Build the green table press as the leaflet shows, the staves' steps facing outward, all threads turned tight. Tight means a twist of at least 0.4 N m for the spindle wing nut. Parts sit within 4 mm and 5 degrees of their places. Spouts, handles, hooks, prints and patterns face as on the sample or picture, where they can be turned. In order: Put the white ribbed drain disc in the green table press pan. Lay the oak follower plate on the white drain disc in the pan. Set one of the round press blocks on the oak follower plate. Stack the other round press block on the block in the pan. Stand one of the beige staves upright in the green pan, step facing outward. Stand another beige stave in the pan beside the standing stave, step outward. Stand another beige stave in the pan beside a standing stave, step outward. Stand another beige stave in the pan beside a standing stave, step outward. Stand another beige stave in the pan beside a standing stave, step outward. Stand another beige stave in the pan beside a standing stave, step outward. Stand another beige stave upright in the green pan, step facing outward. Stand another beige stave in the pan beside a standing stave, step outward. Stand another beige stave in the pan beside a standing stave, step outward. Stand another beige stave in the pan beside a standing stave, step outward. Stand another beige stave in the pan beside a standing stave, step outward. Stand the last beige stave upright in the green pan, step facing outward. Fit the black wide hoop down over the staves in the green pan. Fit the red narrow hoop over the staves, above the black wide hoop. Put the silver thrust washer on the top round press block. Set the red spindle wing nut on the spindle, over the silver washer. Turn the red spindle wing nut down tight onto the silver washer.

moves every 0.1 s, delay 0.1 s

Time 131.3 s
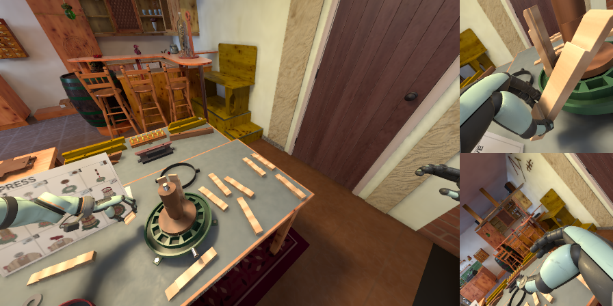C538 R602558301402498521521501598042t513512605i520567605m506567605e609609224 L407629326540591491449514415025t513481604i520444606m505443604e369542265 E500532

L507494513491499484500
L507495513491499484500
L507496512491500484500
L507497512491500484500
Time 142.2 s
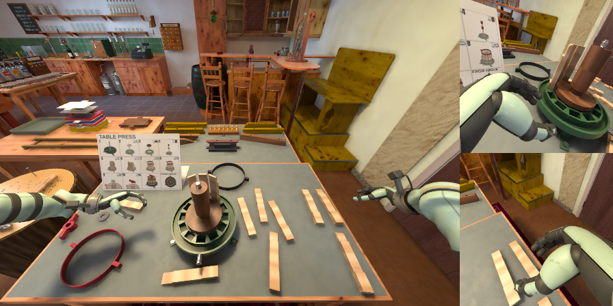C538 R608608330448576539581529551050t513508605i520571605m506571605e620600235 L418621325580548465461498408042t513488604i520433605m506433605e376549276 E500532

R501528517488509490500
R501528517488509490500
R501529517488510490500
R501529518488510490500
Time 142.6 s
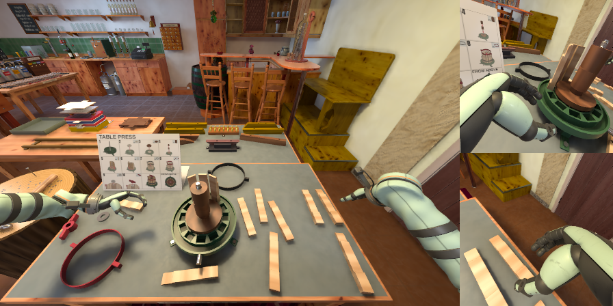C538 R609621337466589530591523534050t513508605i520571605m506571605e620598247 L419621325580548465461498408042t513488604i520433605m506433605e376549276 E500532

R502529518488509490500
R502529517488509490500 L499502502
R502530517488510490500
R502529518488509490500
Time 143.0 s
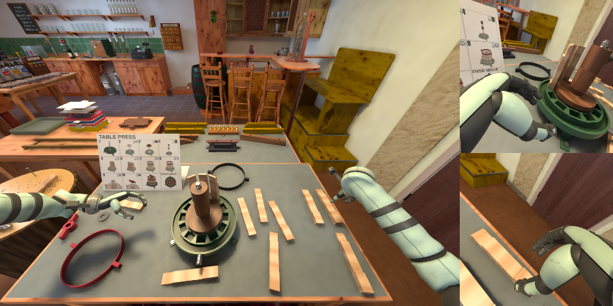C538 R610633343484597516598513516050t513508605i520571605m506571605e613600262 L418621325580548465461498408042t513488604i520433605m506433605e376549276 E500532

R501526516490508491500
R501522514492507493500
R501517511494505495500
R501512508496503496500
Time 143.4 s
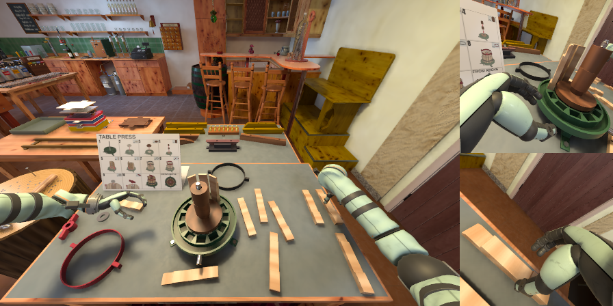C538 R611643348497600502600503503050t513508605i520571605m506571605e603600275 L419621325580548465461498408042t513488604i520433605m506433605e376549275 E500532

hold
R501504503
hold
hold
hold
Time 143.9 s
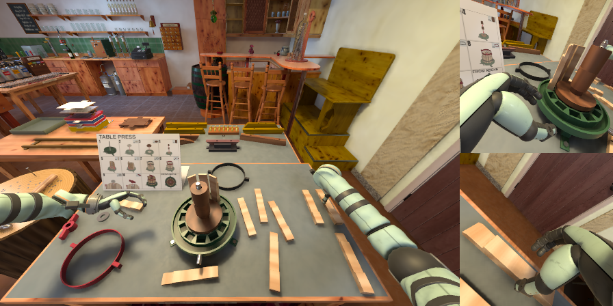C538 R611645349500600500600500502050t513508605i520571605m506571605e600600279 L418621325581548465461498408042t513488604i520433605m506433605e376549275 E500532

hold
R501504503
R503505503
R503505503
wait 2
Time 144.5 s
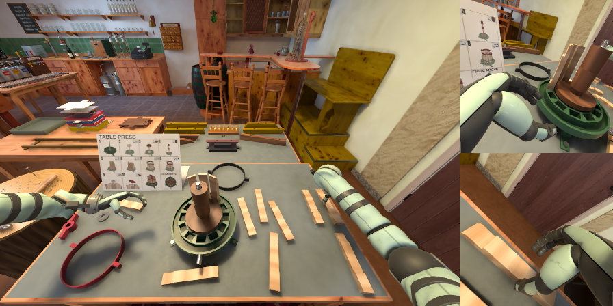C538 R612645349500600500600500502050t513508605i520571605m506571605e600600279 L418621325581548465461498408042t513488604i520433605m506433605e376549275 E500532

R500511502t500502500i500499500m500498500
R500519501t500505500i500495500m500495500
R500521501
R500519502500500501500t500505500i500495500m500495500
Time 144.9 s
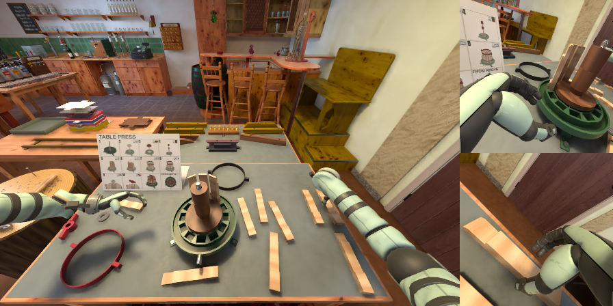C538 R612650349500600500600500502045t513510605i520568606m506568605e599601278 L419621325581548465461498408042t513488604i520433605m506433605e376549276 E500532

R501513503t500504500i500495500m500495500
R501507503t500504500i500495500m500495500
Rt500504500i500495500m500495500
Rt500504500i500494500m500495500
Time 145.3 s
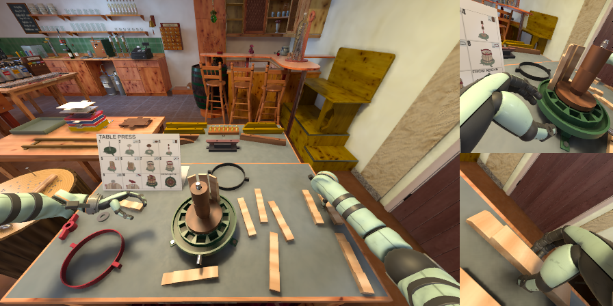C538 R612653349500600500600500502035t513515605i520563606m506563605e598601278 L418621325581548465461498408042t513488604i520433605m506433605e376549275 E500532

Rt500504500i500494500m500495500
Rt500504500i500494500m500495500
Rt499500500i500494500m500495500
Rt500505499i500497499m500498499
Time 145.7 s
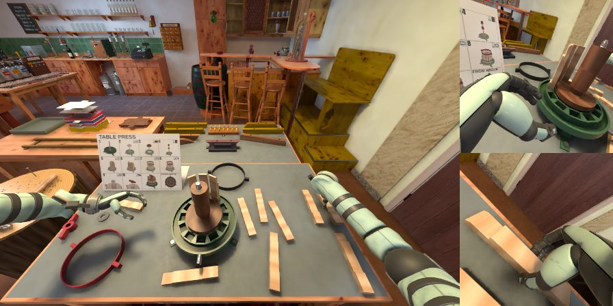C538 R612653349500600500600500502027t513518605i520558606m506558606e599601278 L419621325581548465461498408042t513488604i520433605m506433605e376549276 E500532

Rt501514497i499494498m500495498
Rt502523493i498491497m499492496
Rt502523493i498490497m499491496
Rt502523493i499488497m499490496
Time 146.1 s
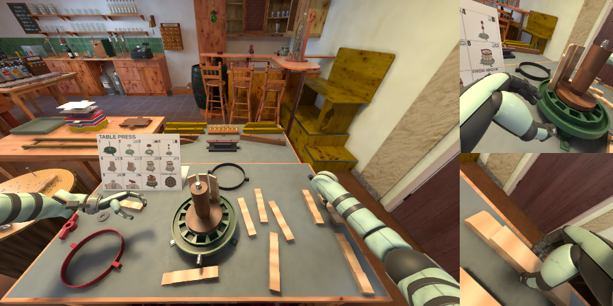C538 R612653349500600500600500502025t513519604i520557605m505557605e598601278 L419621325581548465461498408042t513488604i520433605m506433605e376549276 E500532

hold
hold
R501504503
hold
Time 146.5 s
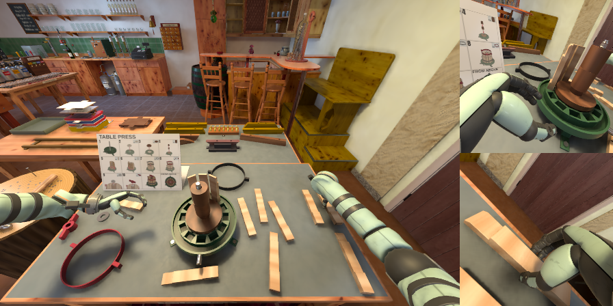C538 R612653349500600500600500502024t513519604i521556606m505557605e599601278 L419621325581548465461498408042t513488604i520433605m506433605e376549276 E500532

R500502503
R499498502
R498493502500499500500
R496489502501498502500
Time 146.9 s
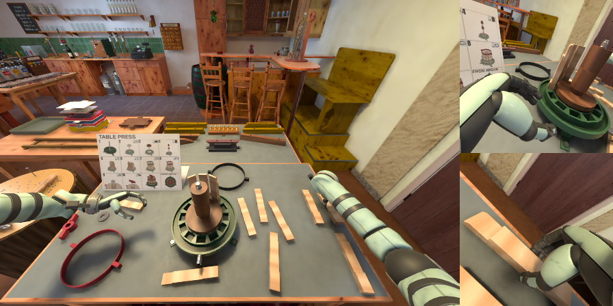C538 R611652349500600500600500502024t513519604i521557606m505557605e599602278 L418621325581548464461498408042t513488604i520433605m506433605e376549275 E500532

R490486502502496504500
R483485502504494507500
R477486502506492510500e513504481
R472487502507490511500e513504480
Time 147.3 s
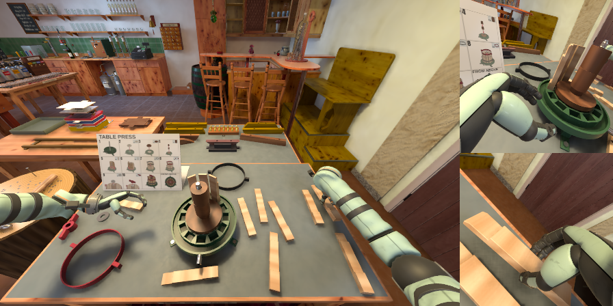C538 R605644349492600505599508510024t513519604i521556606m505557605e601602275 L418621325581548465461498408042t513488604i520433605m506433605e376549275 E500532

R469487502507489512500e511505481
R469488502507489513500
R469488501507489514500
R469489501508489514500
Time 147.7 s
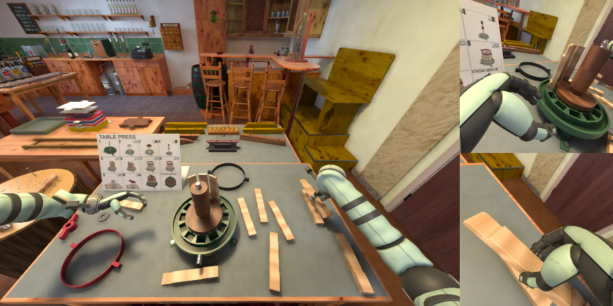C538 R590637349472595513593523528024t513519604i521556606m505557605e603604271 L419621325581548465461498408042t513488604i520433605m506433605e376549276 E500532

R469489501508489514500
R469489500507489513500
R470490500507489513500
R471490501508489514500
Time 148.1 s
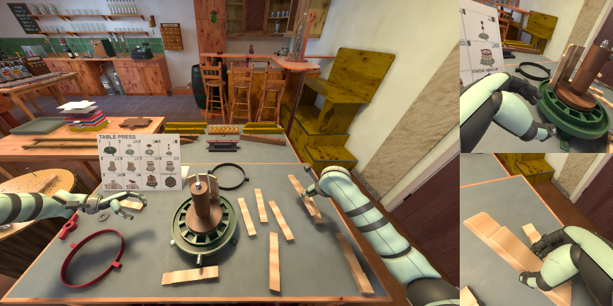C538 R575631349452586517581536546024t513519604i521556606m505557605e604606267 L418621325581548465461498408042t513488604i520433605m506433605e376549276 E500532

R472491500508489514500
R472492500508489513500
R472492500508489513500
R473492499508489513500
